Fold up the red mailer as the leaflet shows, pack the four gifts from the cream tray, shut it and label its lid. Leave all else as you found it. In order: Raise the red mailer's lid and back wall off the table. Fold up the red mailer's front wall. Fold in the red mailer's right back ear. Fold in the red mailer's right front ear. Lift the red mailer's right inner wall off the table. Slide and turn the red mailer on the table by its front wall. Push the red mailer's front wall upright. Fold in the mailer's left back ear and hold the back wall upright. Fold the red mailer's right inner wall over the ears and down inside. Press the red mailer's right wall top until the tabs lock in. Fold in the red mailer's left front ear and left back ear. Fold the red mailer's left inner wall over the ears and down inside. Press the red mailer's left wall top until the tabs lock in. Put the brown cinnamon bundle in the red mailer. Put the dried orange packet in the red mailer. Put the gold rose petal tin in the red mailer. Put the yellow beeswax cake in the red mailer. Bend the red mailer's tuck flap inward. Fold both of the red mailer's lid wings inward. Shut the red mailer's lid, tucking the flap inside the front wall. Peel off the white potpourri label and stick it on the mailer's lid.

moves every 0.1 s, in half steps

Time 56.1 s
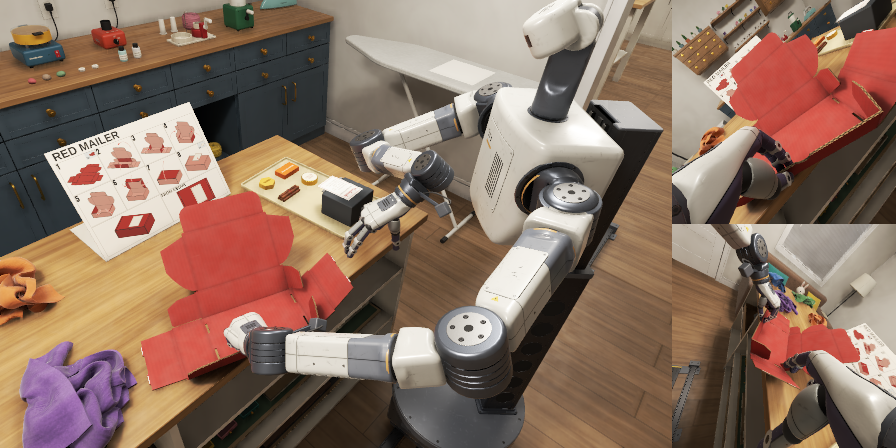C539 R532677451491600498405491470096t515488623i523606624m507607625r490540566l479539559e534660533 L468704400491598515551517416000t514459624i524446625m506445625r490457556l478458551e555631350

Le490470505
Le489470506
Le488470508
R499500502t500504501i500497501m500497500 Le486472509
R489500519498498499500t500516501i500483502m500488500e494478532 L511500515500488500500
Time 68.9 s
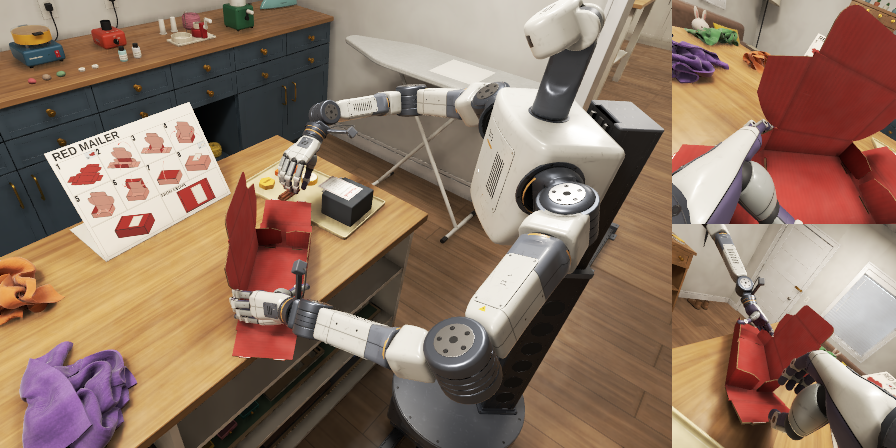C539 R485681518485593466457463418035t515522624i521572625m504572625r488573622l472575610e568649596 L473704441501552585599489506096t518537605i521371607m504369608r488370604l469374582e554643354

R489520570471480515500e533530505
R489526567471480515500e524536497 Lt483494503r499499501
R492548549478484513500
R495568527488490508500
R496556507
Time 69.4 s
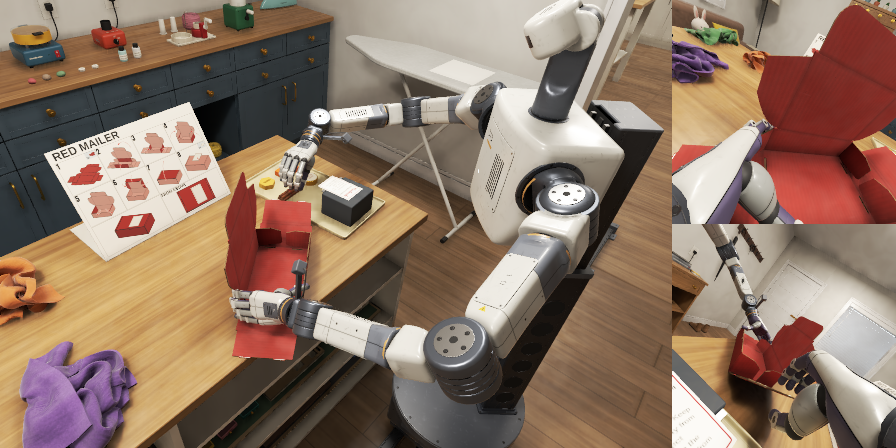C539 R484691529481584448472445421035t515522624i521572625m504572625r488573622l472575610e574658595 L473704441501552585599489506096t518537606i521371607m504369608r487368605l469375583e554643354

Lr500501500
Li501500500
Li500499500
R497502500
hold
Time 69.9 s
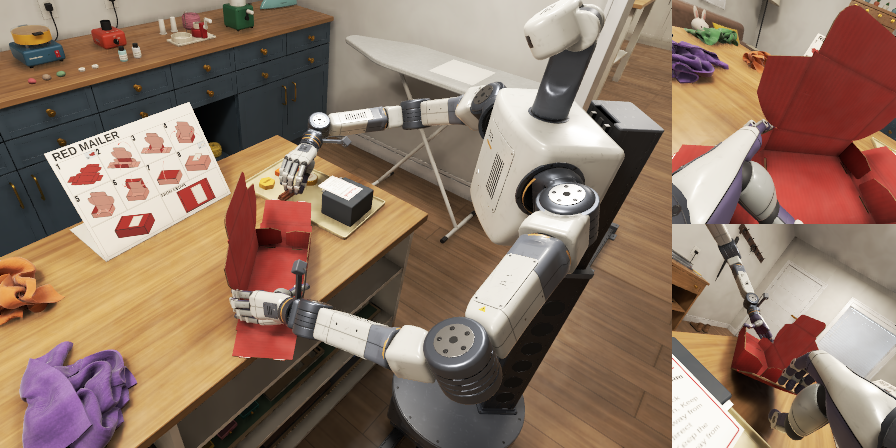C539 R484692529481584449472445421035t515522624i521572625m504572625r488573622l472575610e574660594 L473704441501552585599489506096t518537606i521369607m504369608r487369605l469375583e554643354

Li500501500
R499502502
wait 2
Li500501501r501500500
R497502500
hold
R500520500504502498500 L503518503
R505554497510502495500 L506518502
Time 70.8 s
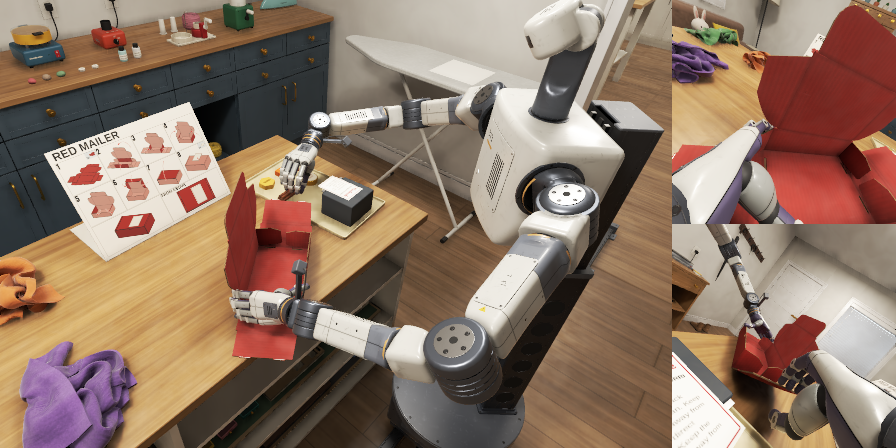C539 R484693530481584449471446421035t515522624i521572625m504572625r488573622l472575610e574660594 L473704441501552585599489506096t518537606i521370607m504369608r488369604l469375583e554643354

R507568485512502495500 Lt483494503
R502550464508502497500
R498516456496502502500e494512489 Lr499501500
R496494462481500507500
R498482472474500509500
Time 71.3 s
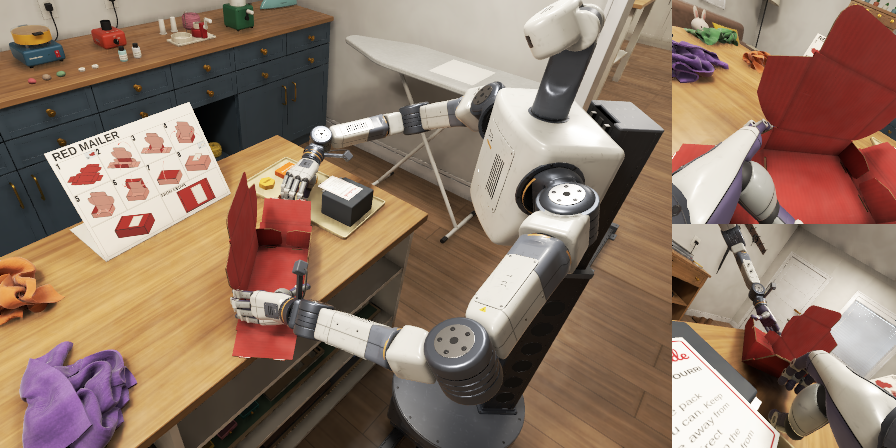C539 R485702523481584450470446421035t515522624i521572625m504572625r488573622l472575610e574663592 L473704441501552585599489506096t518537606i521370607m504369608r487370604l469375583e554643353

R498474469475500510500
R496466459483496507500
R492460448492492503500 Lr500499500
R487464441497488500500 Lt483493503
R487482439500486500500
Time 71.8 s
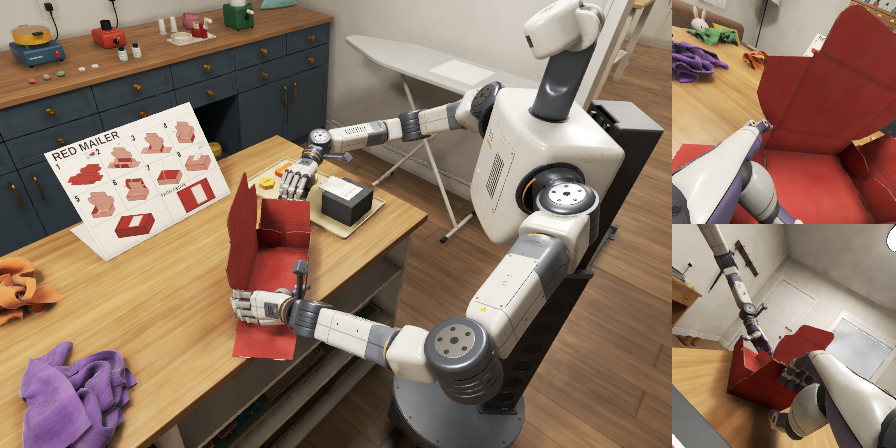C539 R484693512479576439476435428035t515522624i521572625m504572625r488573622l472575610e572667588 L473704441501552585599489506096t518537606i521370607m504369608r487369604l469375583e554643353

R487498439498484499500e455504466 Li500502502
R486504440496482499500 Lt483493504
R486510443492478501500 Lr501500500
R488516444489476501500m499501501
R489524448490478502500
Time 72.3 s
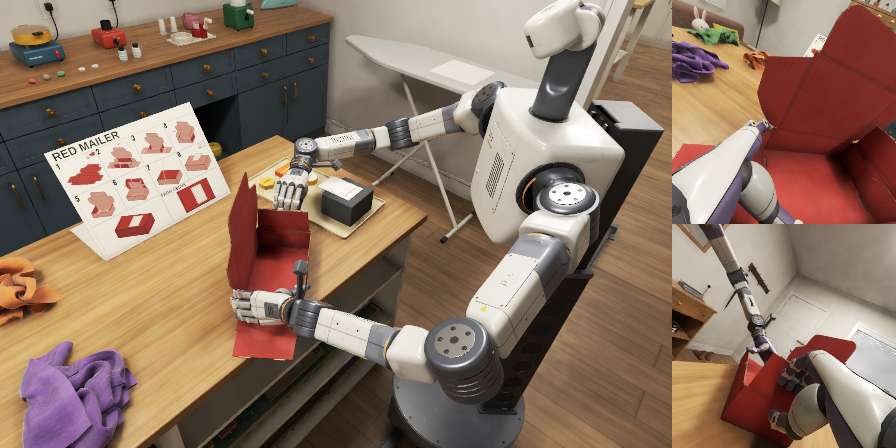C539 R482693497490573432489431428035t515522624i521571625m504572625r488573622l472575610e561670577 L473704441501552585599489506096t518537606i521370607m504369608r488369604l469375583e554643353

R491530455496482502500
R493532462508486499500 Li501502501
R495528469525492498500i500502501m501500500
R494520476537496497500i500501500
R496516483542500497500m501501500e473458513 Li500502501r499500500
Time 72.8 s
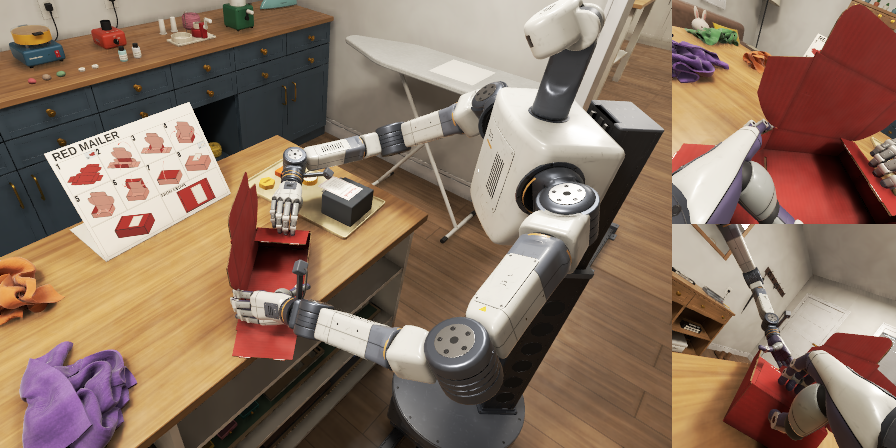C539 R481698489497580439497439421036t515521624i521573626m504572625r488573622l472575610e554669570 L473704441501552585599489506096t518537606i522370607m504369608r488369604l469375583e554643353

R496514486541500496500e471454512
R496514489540500497500
R496514489540500497500 Lr500501500
R496516489540500497500
R496516489540500497500
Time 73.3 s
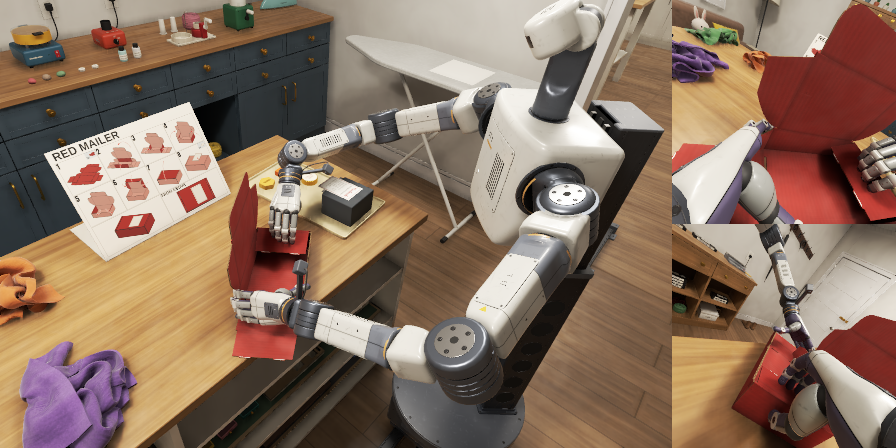C539 R481702488499595470496470405037t515521624i521572625m504573625r488573622l472575610e546659570 L473704441501552585599489506096t518537606i521371607m504369608r487370604l469375583e554643353

R497520492540500497500 Li500501501
R497522492541500499500t500501500 Lr500499500
R497524492540500497500
R495524493540500497500m499499501
R497526495540500497500
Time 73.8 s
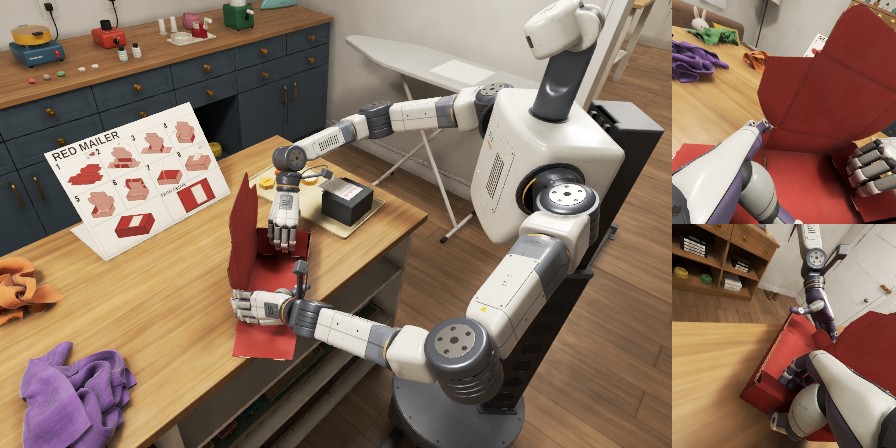C539 R481706487500600503495503400037t515521624i521573625m504573625r488573622l472575610e539652564 L473704441501552585599489506096t518537606i521370607m504369608r487369604l469375583e554643353

R497520497533500499500t501508499i500497500m500498500r500495500l500496500
R496512502 Lr500501500
R496506505t500508499i500496500r500495500l500495500
R496502507t500508498i500496499m500497499e499492504 Li499501500
R498502506t500508499i500494499m500496499r500497499l500497500
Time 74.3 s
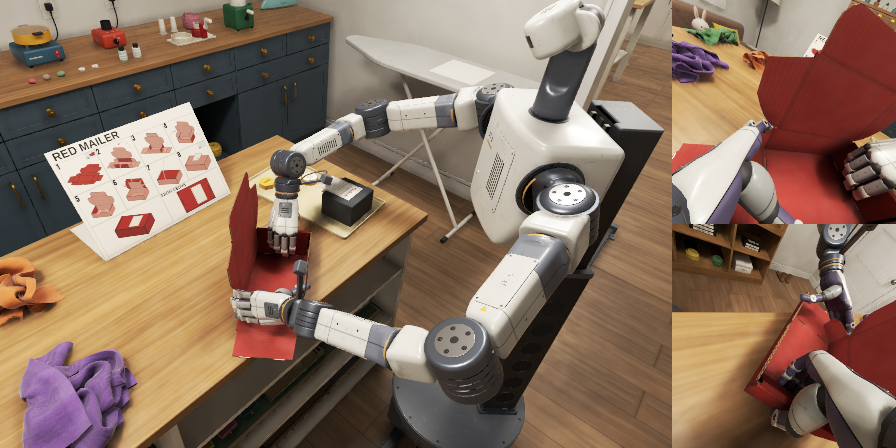C539 R481708488501599517495517402030t515526624i521571625m504572625r487569622l472569610e536649560 L473704441501552585599489506096t518537606i521370607m504369608r487370604l469375583e554643353

R496500505t500508498i500493498r500497499 Ll500500501
R496502505t500508499r500496499
R496500505t500509498i499493499m500497500l500498500 Li500500501
R498502506t500509498
R498500506t500510497i499492498m500496499r500497499
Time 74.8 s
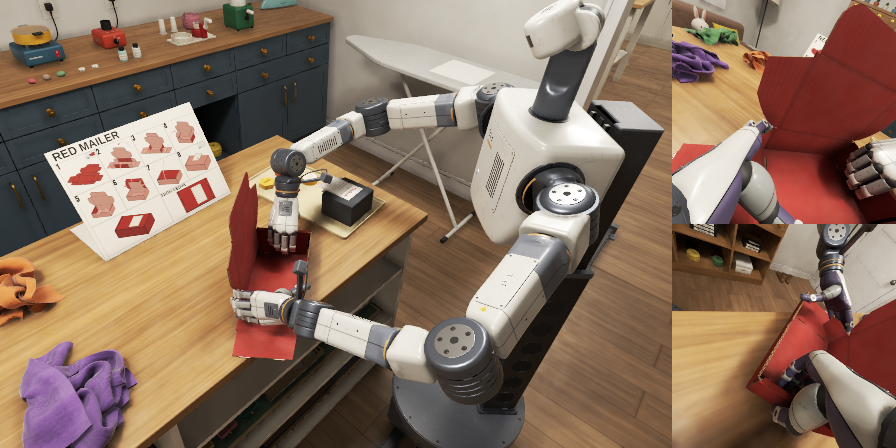C539 R481708489501599517495517401023t515530623i521568625m504569625r487566622l472567610e536648561 L473704441501552585599489506096t518537606i521370607m504369608r487370604l470376585e554643353

R496502507t501511497i500490498m500495499l500498500
Rt501512497r501496499
Rt501513496i500489497m500494498 Ll500499498
Rt501514496i499488497m500493498
Rt501515495i499487496l501499500
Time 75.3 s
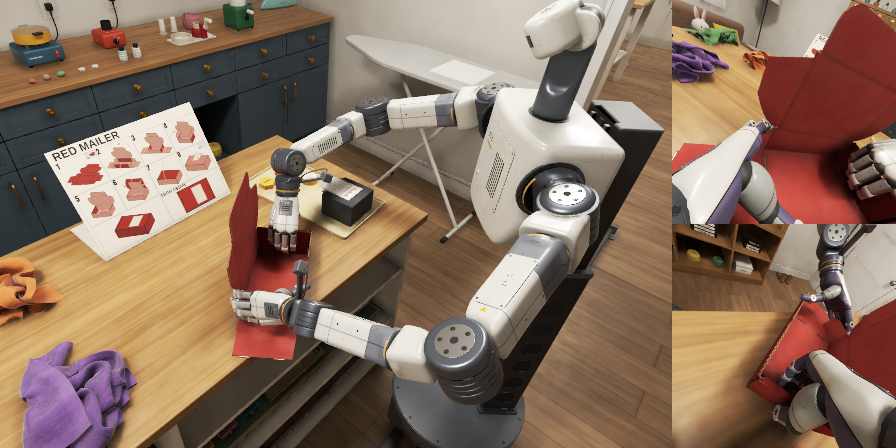C539 R481708489501599516496516401021t515531623i521567625m504568625r488565621l472565610e536648562 L473704441501552585599489506096t518537606i521370607m504369608r487370604l470377585e554643353

Rt501517495m500493498
R496508505t501518494i500487496m500492497
R496512505 Li500501500
R496514505t501520493i500485496r500496499l500499500 Ll499497496
Lt482493503
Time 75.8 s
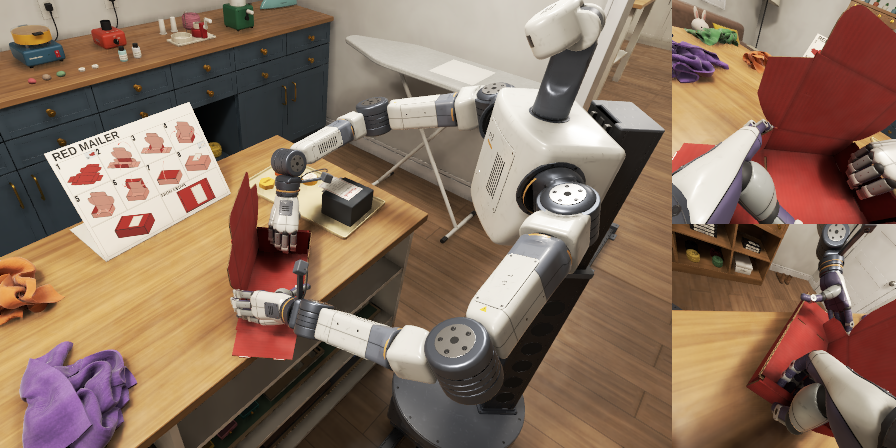C539 R481708489500599516495516401020t515532623i521566625m504567625r488565621l473564610e536648562 L473704441501552585599489506096t518537606i521370607m504369608r487370604l470377585e554643354

R496512505t501522492m501491498 Li501501500l499497496
Rt502523491i499485495m501492497 Ll499497495
Rt502525490i499485495m500492497
Rt501522492i499487496m500494498 Ll499497496
R496508499t500508498i500495499m500498500r500499500 Li500501501l499498497
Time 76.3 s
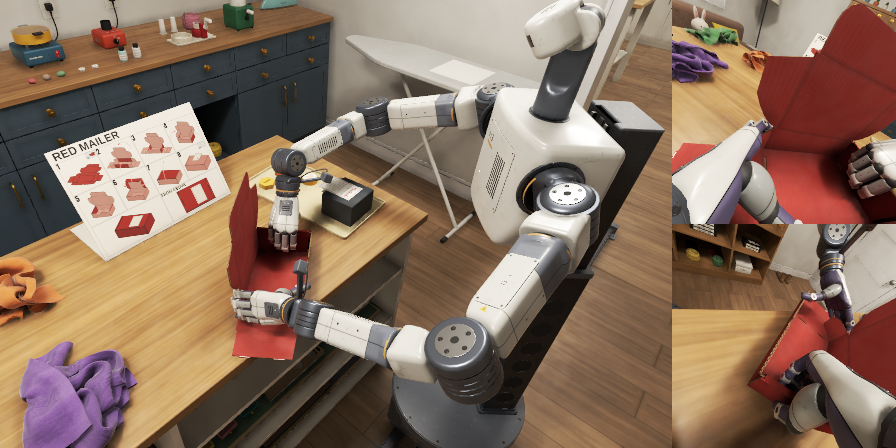C539 R481709490500599516495516401012t515535622i521562624m504563624r488562620l473563610e537648562 L473704441501552585599489506096t518537606i521370606m504369608r487370604l469374582e554643354

R495506496498500499500t500497501i500503501m500503501r500502500l500501500
R497504495t500494501i500505501m500505501r500504500l500503500 Ll500501501
R498502493496500499500t500493500i500507500m500507500r500506500l500505500 Ll501502503
R498498493494500500500t500491500i500507500m500506500r500508501l501510500 Lr500499500l501502503
R497496495t500492500i500505500m500505500r500507501l500509500 Li500501501
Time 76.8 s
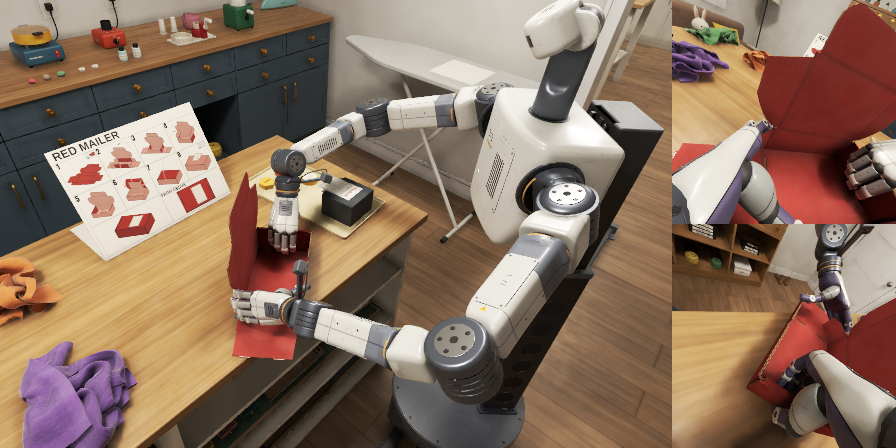C539 R481708489501599514495514401027t515527623i521568625m504569624r488568621l473568610e537649562 L473704441501552585599489506096t518537606i521370607m504369608r487369604l469374582e554642353

R495496496496500499500t500495501i500503501m500503501 Lr500500501
R497496495496500499500i500502501 Ll500501501
R497498495496500499500t500499501 Lt482492504
R495498496497500500500 Li500501501
R495500496497500500500 Lr501500500
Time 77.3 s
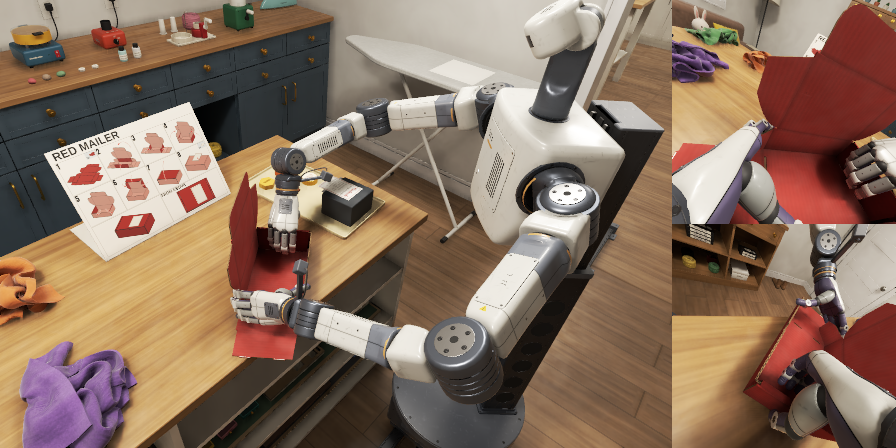C539 R481707488501599511495511401036t515521624i521572626m504572625r488572621l473574610e537649562 L473704441501552585599489506096t518537606i521370607m504369608r487369605l469375584e554642353

R497502497500500500500
R498510496511500499500
R495516493525500498500t500501500i500498500m500496500r500497500l500498500
R497516495525500498500t501509498i499494499m500498499r500494500l500494500
R496508499 Lr499500500
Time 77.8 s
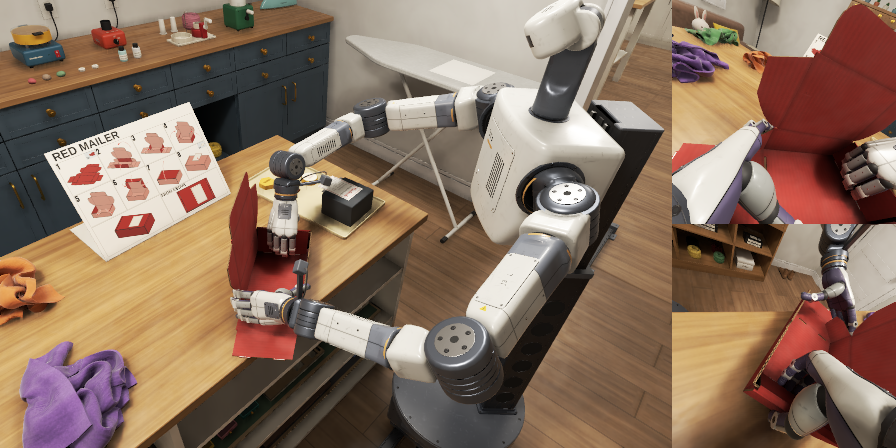C539 R481709487501598522495522403034t515521625i521571626m504570625r488570621l473572610e534647558 L473704441501552585599489506096t518537606i521370607m504369608r488369605l469375583e554643353

R498502506500500500500t501511498i500495499m500499500r500496500l500495500 Li500501501
R498500506494500500500i500496499m500499500
R496500505t500509499i500496499m500498500
R497500503496500499500t500509499i500494499m500498500r500498500l500499500
R496500505496500499500t500510498i500494499m500497500l500498500
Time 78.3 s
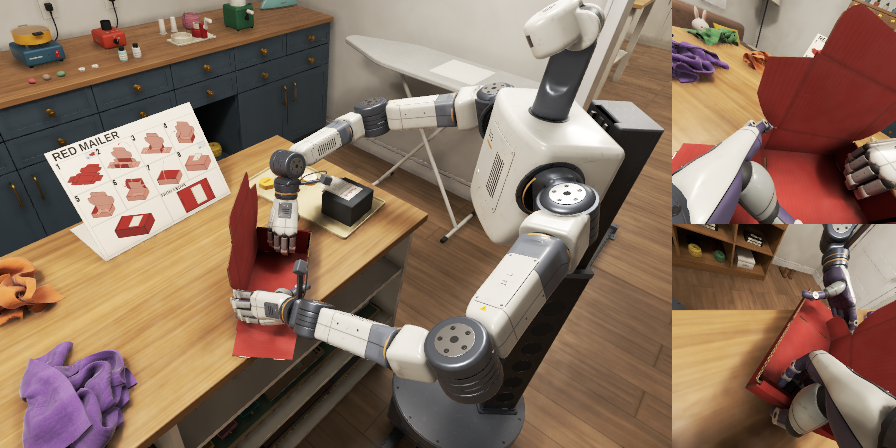C539 R481708488501598520495520402025t515528624i521567625m504569625r488566621l472568610e535648560 L473704441501552585599489506096t518537606i521370607m504369608r487369605l469375583e554642353

R498500506496500499500t500511497i500493498m500497499r500497500
R498502506497500500500t501512496i500493498m500496499r500497500l500497500
R499500504497500500500t501512497i500493498m500496499 Lr500501499
R497500503497500500500t501512497i500492499r500498499
Rt501512496i499491498r500497499 Lt482492505
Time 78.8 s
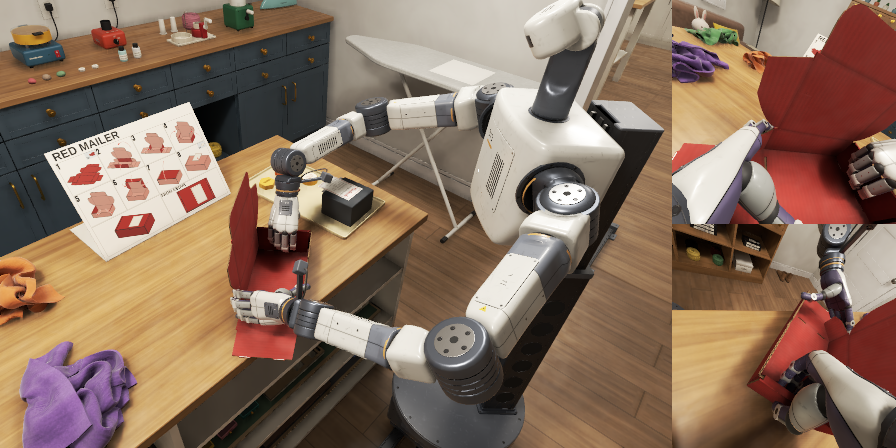C539 R481708490501599517495517402016t515533623i521564625m504565624r488563622l472564610e536648562 L473704441501552585599489506096t518537606i521370607m504369608r487370604l469375583e554642353

Rt501514495i499490497m500496499l500498500
Rt501515495i499489497m500495499 Lr500500501
Rt501516495i500488497r500497499 Lt482492504
Rt501517495l500499500
R497506500t501519493i500488496m500495498r500497499l500498500
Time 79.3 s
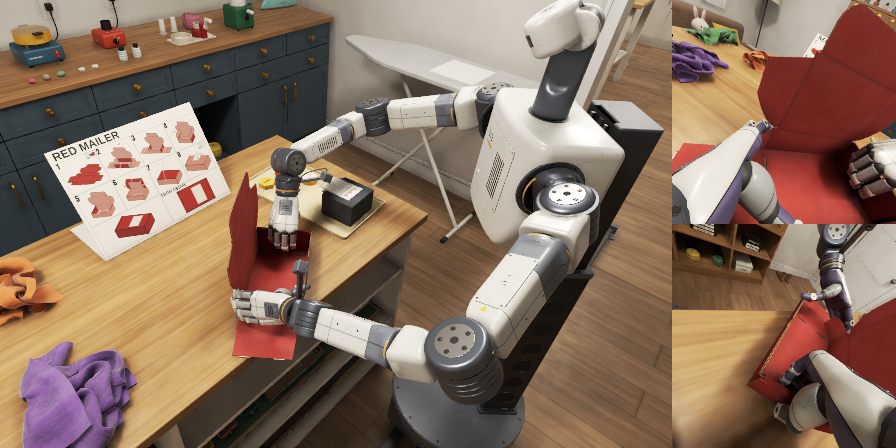C539 R481708490501599517495517402012t515534623i521561625m504563624r488561621l472562610e536648562 L473704441501552585599489506096t518536607i521370607m504369608r487370604l469375583e554643353

R497512500t501520492i499487495m500495498 Lr501500500
Rt501521492i499486495m500494498l500498500
R497512497t502522492
Rt502522492r500498500 Lr500499500
Rt502522491i499488496m500496499r500499500l500499500 Lt483492503
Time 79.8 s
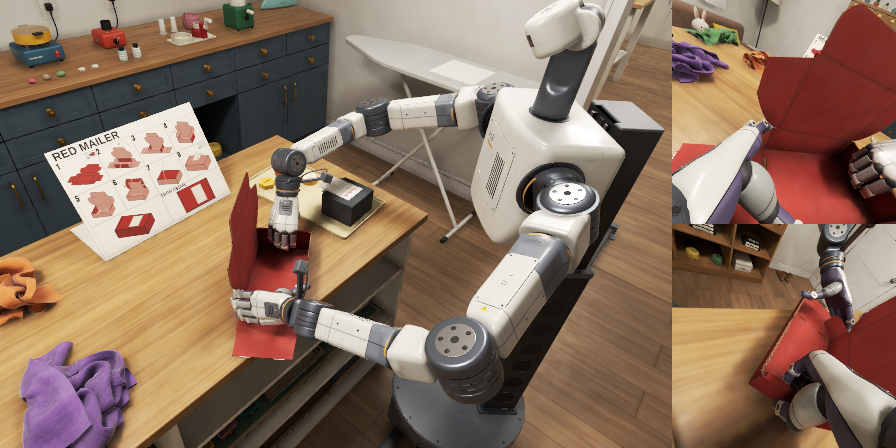C539 R481709490500599517495517402005t515538622i521557624m504558623r488559620l472560610e537649562 L473703441501552585599489506096t518537607i521370607m504369608r488369604l469375583e554643353

Rt502522491m500496499
R497506495498500499500t501514495i499493497m500498499 Li501502501
R497502495496500499500t500503499i500499499m500500499 Lt483492504
R497492495490500499500t500499500i501502500m500502500r500502500l500503500
R497478497482498500500t500498500i501503500m500503500r500503500l500504500 Lr499501501
R497458503473498500500r500503500
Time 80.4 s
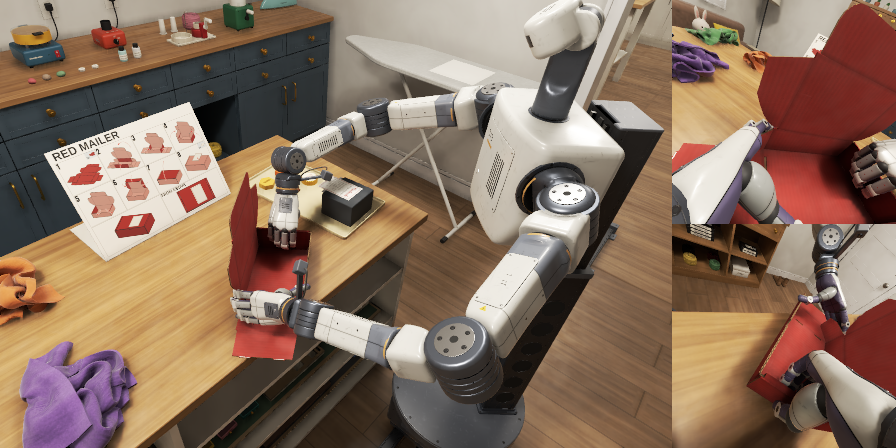C539 R481707490501599511495511401010t515533624i521558624m504559623r488560620l472561610e538649564 L473704441501552585599489506096t518537606i521371607m504369608r488369604l469375583e554642353

R498436506466500502500m500501500e521494542
R498428509462500501500t501499501i500500502m500499503r500498501l501494500
R498432509459500501500m500499502 Li500500501
R498456509460500500500t500498501i500498501m500498502r500497501l500493500 Lr500501500
R498484511460500500500i500494500m500495500r500496500l500495499
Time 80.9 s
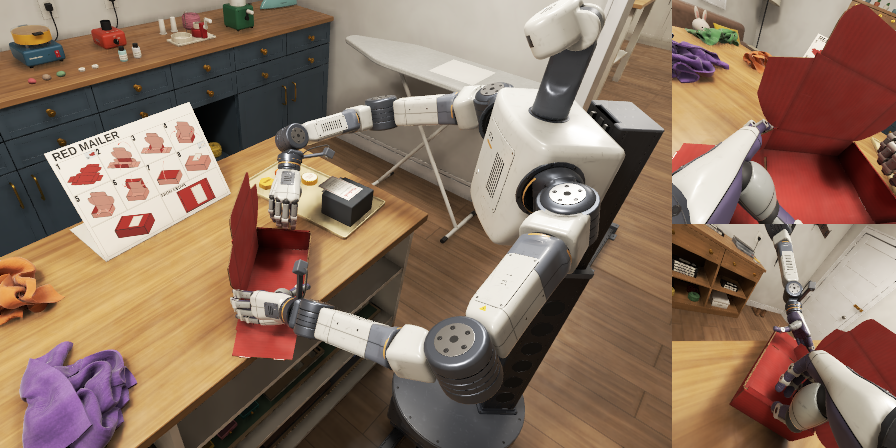C539 R481691491499598479495479402013t515532624i521560626m504560625r488559621l473557610e544651573 L473704441501552585599489506096t518537606i521370607m504369608r487369605l469375583e554642353

R496508510465500501500i500494500m500495500r500495500 Lt483492505i500501500
R496526507i500494500m500494500r500495500 Lr500500499
R496530502493500499500i499494500m500494500r500495500l500499500
R497530500t500505499i499497499m500499499r500496500 Lt483492504r500499499
R497528500t501515496i499493497m500498498
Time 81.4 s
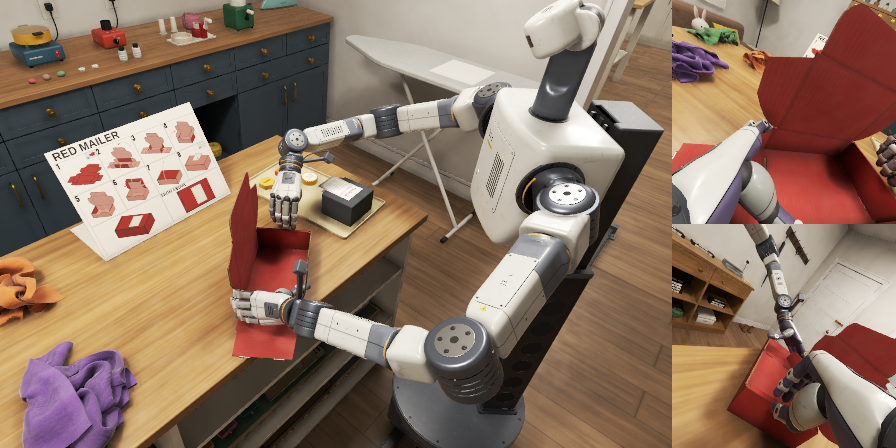C539 R481695491498593464496464407004t515532624i521551626m504552625r488552622l472553609e548658574 L473704441501552585599489506096t518537606i521370607m504369608r487370604l469375583e554643353

R497526500t500506500i500499500m500499500
R497526500t500503501m500498501
R497532500t500501501m500501501 Lr501500501
R497538500
Rt501507498i500496499m500498500r500496500l500496500 Lr500500501
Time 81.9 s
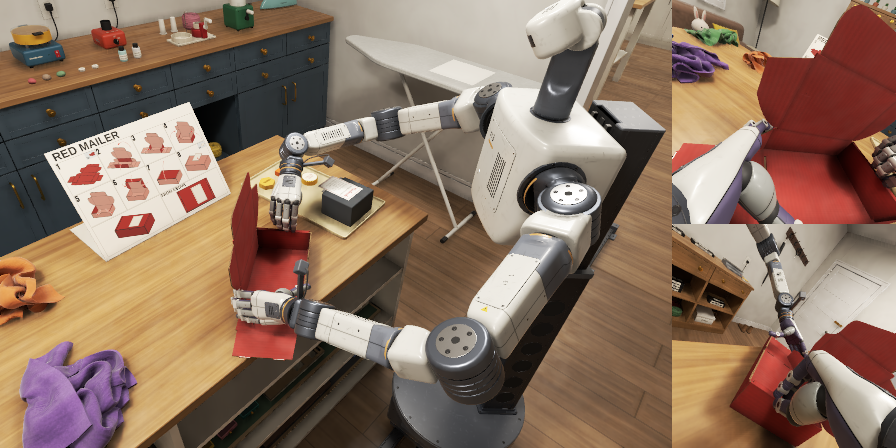C539 R481697492497593462496462407000t515539624i521550625m504553625r488551622l472553609e549659573 L474703441501552585599489506096t518536606i521370607m504369608r488369604l469375583e554643354

Ll501501501
R498534499i500495498
Ll501500500
Ll500500501
Lr500501500
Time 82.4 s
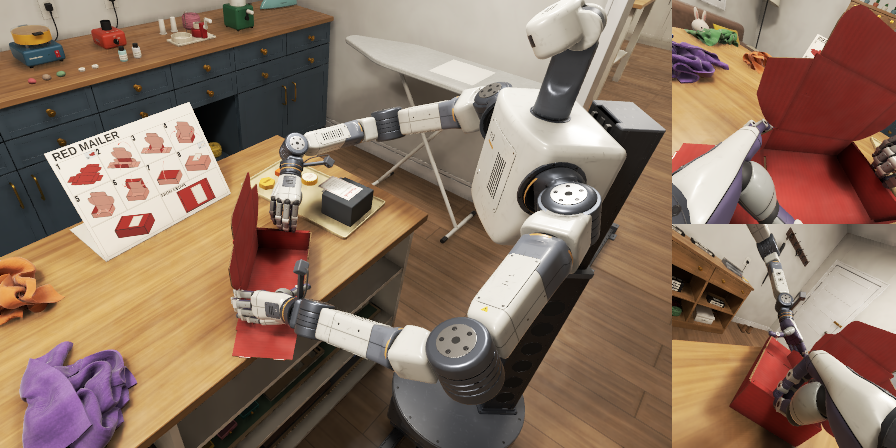C539 R481697491497593462496462407000t515539624i521549625m504553625r487548622l472549609e549660573 L474703441501552585599489506096t518536606i521370607m504369608r487369605l469375584e554643354

Lt483493503
Ll500499499
hold
R497532500t501506498 Lr500499500
R497504497515502495500t501501499i500502500m500503500r499504501l499505501 Ll500499499
R497470492529504494500t500488501i500516502m500514502r498515501l496517502e475446507
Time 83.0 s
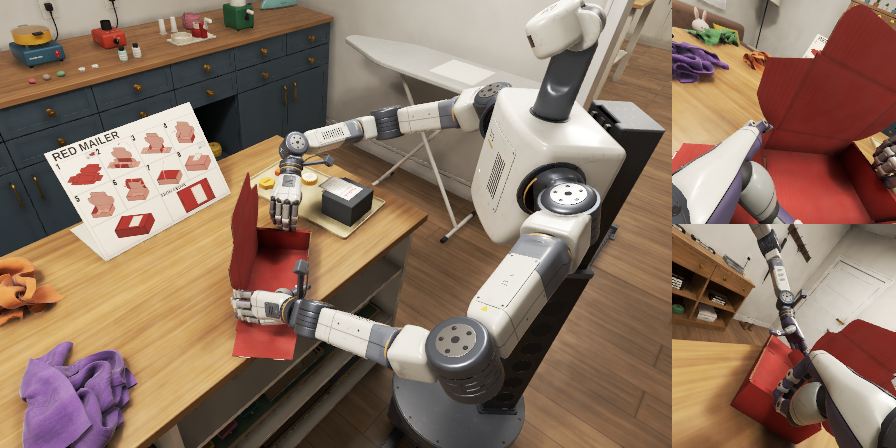C539 R481696492498595468495468405000t515539624i521551625m504554625r487550622l471551610e549659573 L473704441501552585599489506096t518537606i521370607m504369608r487369605l469374583e554643354

R497460482529514494500t500476501i500525501m499527502r499527501l499528501
R497466476522528496500t500476501i500525500m500520500r499527499l502526499
R500492473517536493500i499516499m500514499r501517499l503517498 Li500499500
R497498470514538493500t500494499i500508499r502508499l502508499
R497502470514538493500 Ll500501501
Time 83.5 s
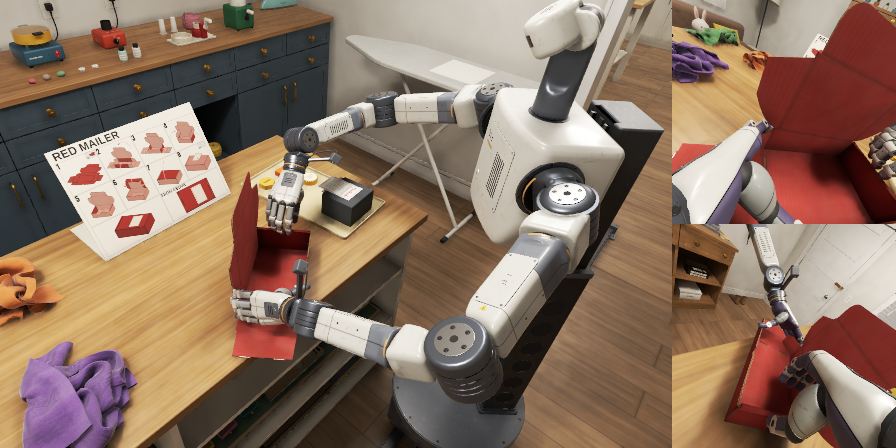C539 R481691486498599485470485406049t515515625i521578626m503579626r487579622l472581609e544648575 L473704441501552585599489506096t518537606i521370607m504369608r487369605l469374582e554642354

R498502469515538495500
R497500470515538495500i500501500
R497502470512538495500
R494518471512538495500
R492536469510536495500
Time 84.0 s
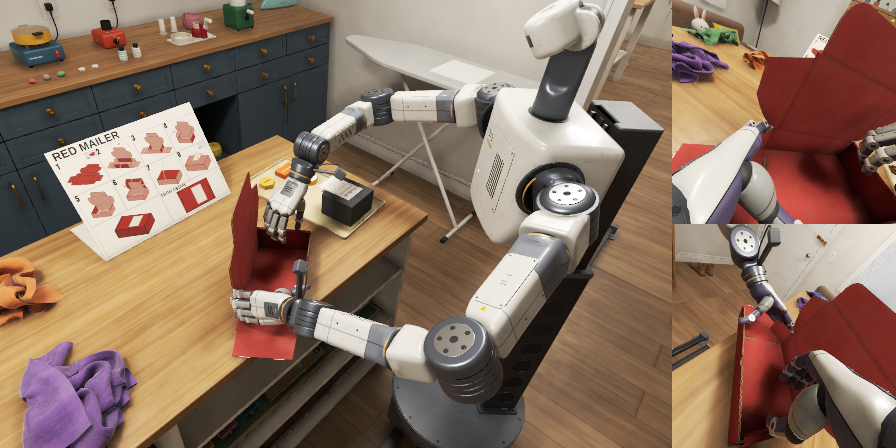C539 R481693480499600498441498419050t515514624i521579626m503580626r488580622l472582610e540644571 L473704441501552585599489506096t517537606i521370607m504369608r487369605l469375583e554642354

R489568470505534497500 L502520489494504510500r500501500
R487594470503532500500e494542461 L501520474487506512500
R487592478500524500500 L500522460483508514500t482492504
R490570484500514500500 L497522455483510514500t480492504
R494552492 L497526452483512514500
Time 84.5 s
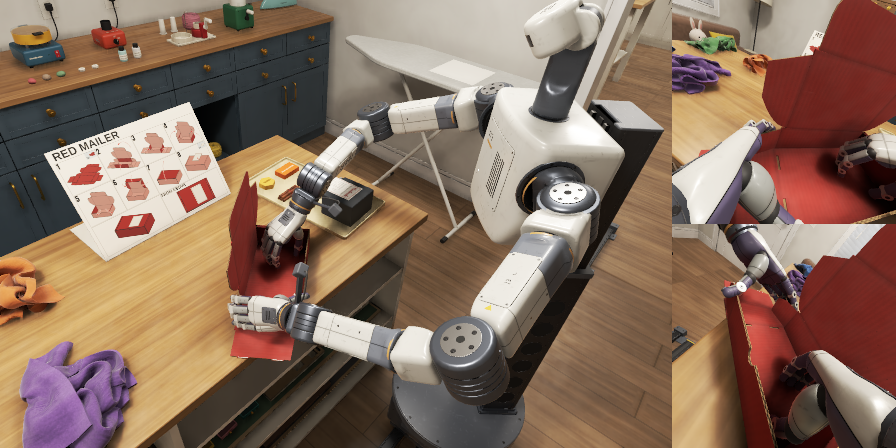C539 R479710474500600499426499433050t515514624i521579626m503580626r488580622l472582610e538653562 L473704434502561579600493502096t519537606i521370607m504369608r487370605l469375583e556641352

R497542495 L497524455484512512500t481492503r500499500
R497530500 L498524456482512511500t481493503e516514490
Rm501501500 L497526455482510511500
Rt501501501 L496526468488508511500t481494502
L496518486
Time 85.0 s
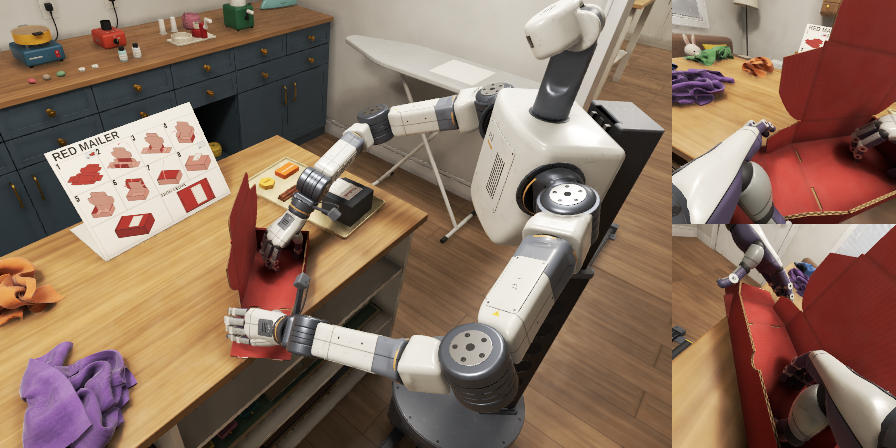C539 R478712473499600499426499433052t514511624i521577625m504579625r488580622l472582610e538654561 L473708424504571571600499496096t501531609i521370607m504369608r487369605l469375583e558641350

Rt502504501 Lt496499500
Lt499500499
Rt502505500i500503500 Lt502502499
Rt502505500 Lt505503499
Lt513503500i500505504m500504503r500505504l501502503
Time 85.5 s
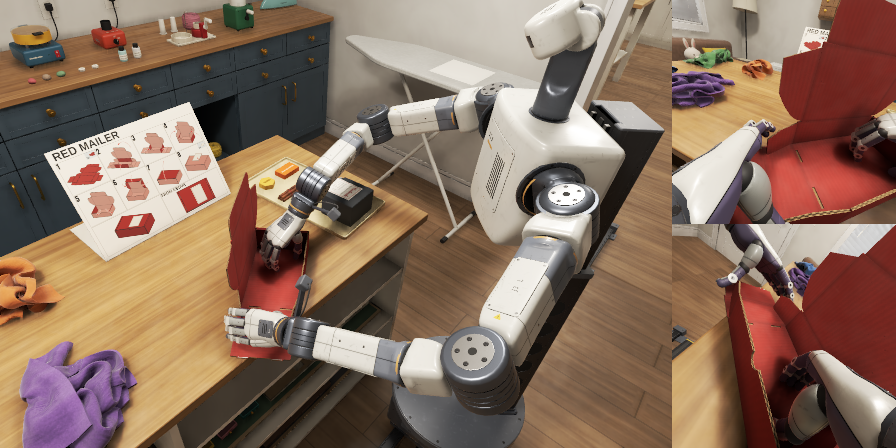C539 R479712474500600500426500433052t514512624i521578625m504580625r488580622l472582610e538654561 L473708424503571571600500495096t501532607i521370607m504369608r487369605l469375583e559642349

Rt502506500 L496502499t514503500i500514511m500512510r500513510l503509510
Rm499500500 L496502499m500512510r500513510
Rt502507500i500503500 L494500498i500513509m500512509r500513509l502510510
L495500496t502500500i500507504m500506504r500505504l500504503
Rm500500501 L495500496i500502501r500505503l500505504
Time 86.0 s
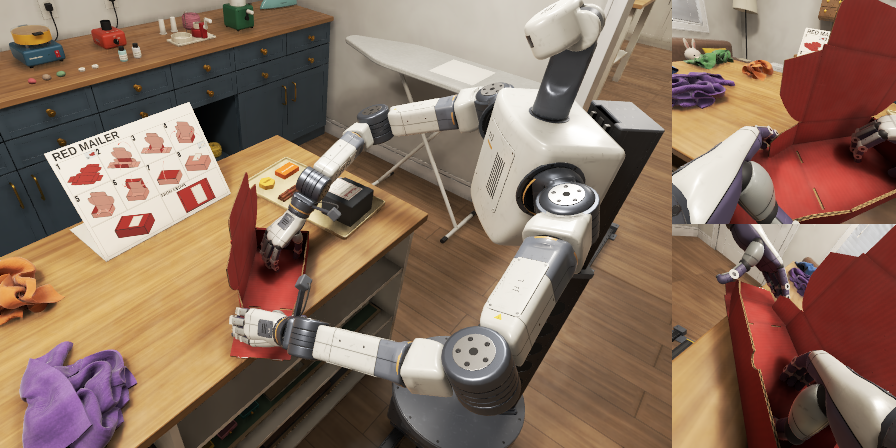C539 R479712474500600500426500433052t514513624i521580625m504580625r488580622l472582610e538654561 L473707424503571571600500495096t514536607i521386620m504384620r488385617l472387596e559642349

Rt503507500i499502501m500500501 L495500496t501495504i500502501m500500499r500504502l500505504
Rt503508500
L494500498t500494504i500503501m500501500r500503502l499501501
Ri500501500 L496500499t500496503i500503501l500501501
Rt503509500 L496500499t500497502
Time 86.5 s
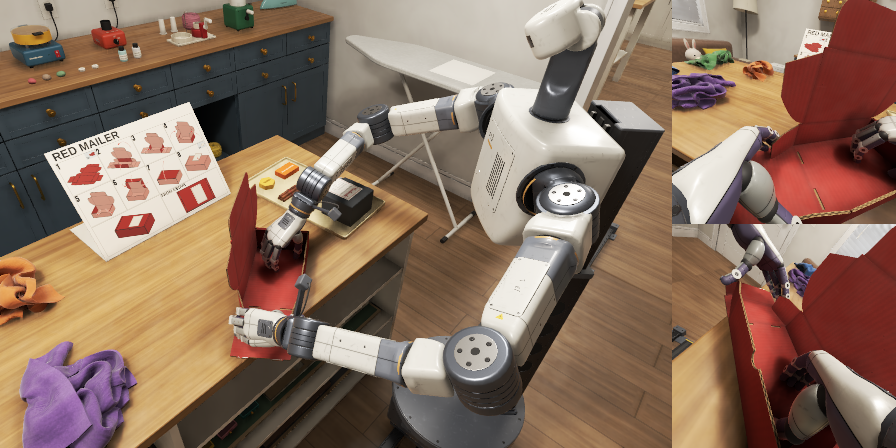C539 R479712474499600499426499433052t514513624i521580626m504580625r488580622l472582610e538654561 L473706423503571571600500495096t515530611i521388620m504385620r488389620l472392600e560642349

L496500499
L496500499
Ri499500500 Lr500501500
Rt503510499i499500500 L497502500t500498501
Ri500499500 L496502502t500498502i500502501m500501501
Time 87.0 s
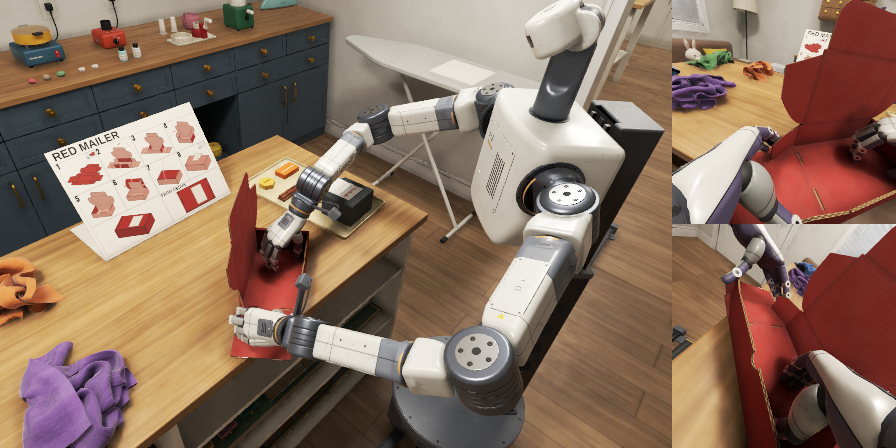C539 R479712474500600499426499433052t514513625i520580626m504580625r488580622l472582610e538654561 L473706423503571571600500495096t515529612i521389620m504386620r488390620l472392600e560641348

Rt504510499 Lt500498501
L496502505r500500501l500501500
Rt504511499 L496502505t500498501i500503501m500502501r500502502l500503502
L496502505t501497502i500504502m500504502r500503502
Rt504512500 L496502505t500497502i500506503m500504502r500504501l500503502
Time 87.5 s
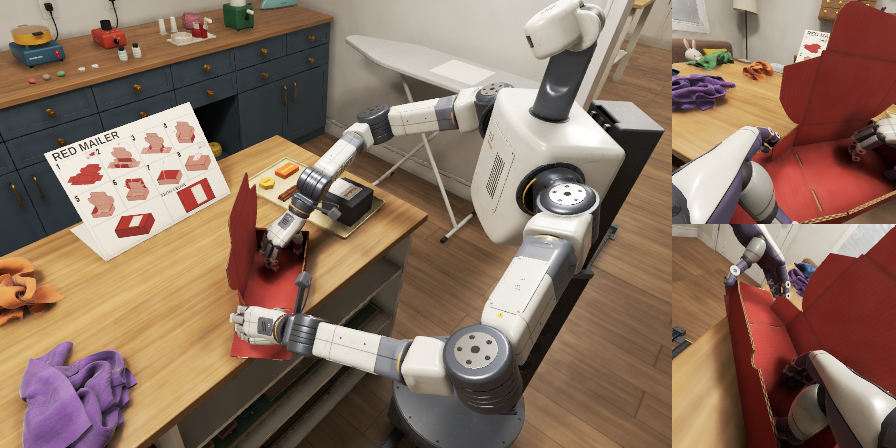C539 R479712474499600499426499433049t516516624i521580625m504579625r488580622l472582610e538654561 L473705424503571571600500496096t514524616i521392622m504389622r488393622l472395602e559640348

Rt503510500i500499500 L496502507t500495503m500504502r500503500
Rt502508500 L496502507t500493503i500506503m500504502r500503500l500502501
Rt501505500 L496502507t501493503i501506503m500504502r500503500l500502501
Ri501499500 L498502506t501492503i501507503m500505502r500503500l500502501
Rt500502500 L496502510t501491504i501509503m500506502r500505500l500503502
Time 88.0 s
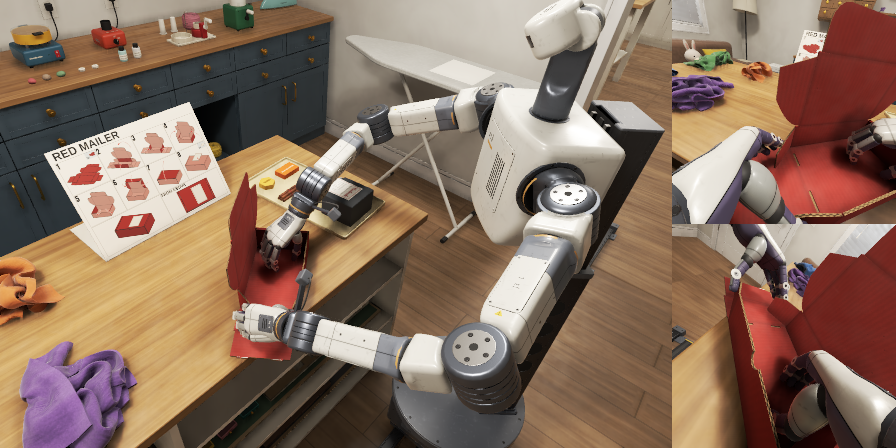C539 R479712474499600499426499433044t517520624i521580625m504579625r488580622l472582610e538654561 L473705425503571571600500496096t514515620i521399626m504395625r488398622l472399604e559640349

Rt500501500i501499500 L496502517t501490503i500509502m500507501r500505500l500504502
Rt499499501 L496504529t501489503i500508502m500506501r500505500
Rt499499501i500499500 L497504537t501490502i500506500m500505500r500504500l500503502
Rt499498501 L499504552t502492502i500504500r500503500l500502501
Rt498497501 L499504568t502498501i500501499r500503500l500503501
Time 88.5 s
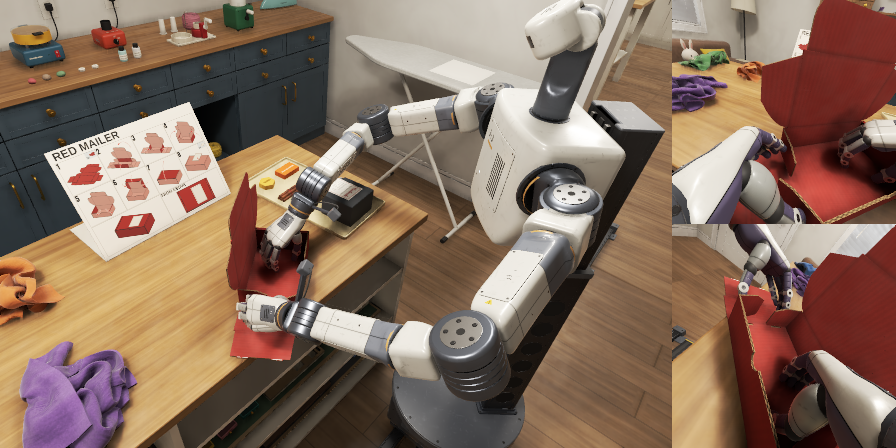C539 R478712473500600499426499433044t516519624i521579625m504578625r488580622l472582610e538654561 L473705431503571571600500496083t512504623i520409627m504403626r488404622l472403606e554636351

Rt498496500m501502500 L500504579t503498503i501502499m500506500
Rt498495500i500501500 L501504581t504495504i501503499
L498502554t504494502i501503499m500505499e447444558
Rt498494501 L496502520t502494501m500502499e482478521
Rt498493501i499501500 L497504476t501495501i500502500m500501500
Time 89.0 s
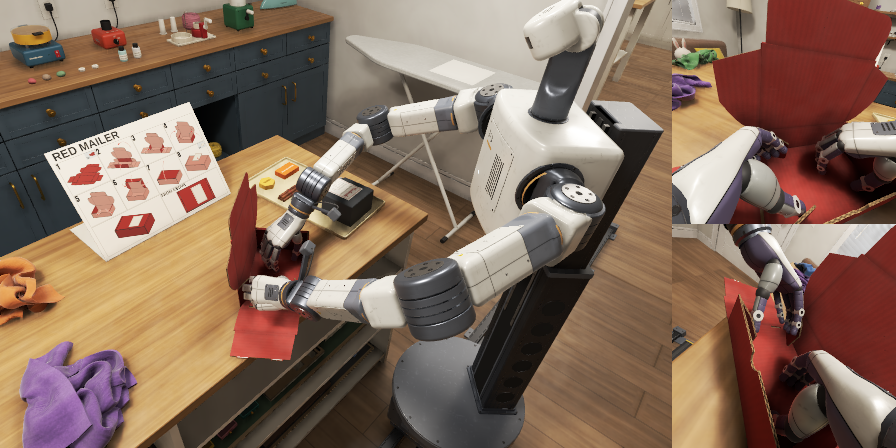C539 R479712473500600499426499433045t516519624i522579625m505580625r488580622l472582610e538655561 L474705446503571571600500496070t515496627i521413626m504410625r488406622l473408608e541622364

Rt498492501 L495504445500502500500t501495500
Rt498491501 L493504423t500495500i500502500
Rt497491501m499501501 L491502410t500496500m500501500
Rt497490501i500501500 L492492406t500502500i500497500m500498500r500498500l499495498
Rt497490501 L492486403t500512498i500490500m500490500r500493500l499491496
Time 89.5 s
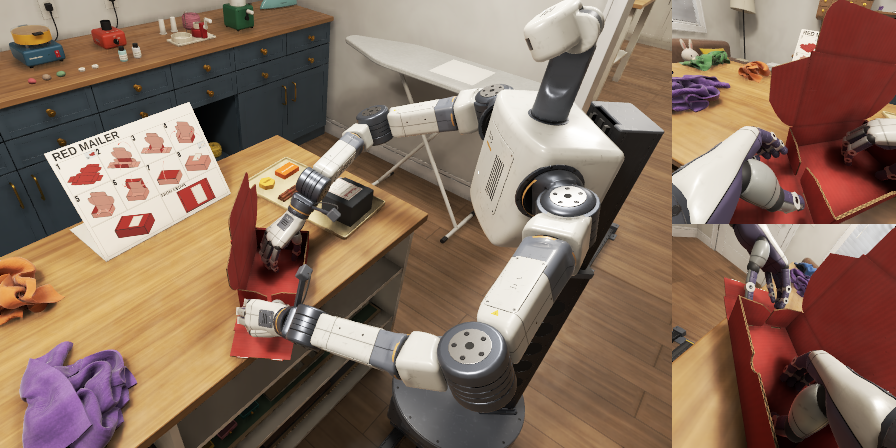C539 R478712473500600499426499433047t515517624i521579625m504579625r488580622l472582610e538655561 L473704425504571571600500495065t515492627i521413626m504410626r488405622l473407608e557640349

Rt498489500 L497484410498502506500t500520497i500482499m500484500r500490500l500492497e550516470
L503490420494506510500t500519496i500486499m500486500r500493500l499490495
Rt498488500 L513498437489510519500i500492498r500494500
L521508452483512525500i500496499
Rt497488501 L526512461481514531500
